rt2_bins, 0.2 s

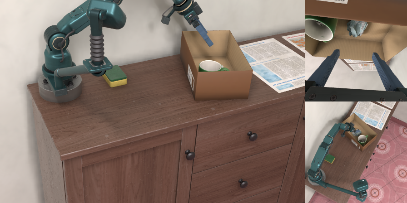R 521 -91 158, 57 -18 -80, 31 95 0, 80. Camera -336 -1375 912, 37 74 -56, 90 -43 4

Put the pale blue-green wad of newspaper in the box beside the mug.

0 111 134 143 128 128 128 0
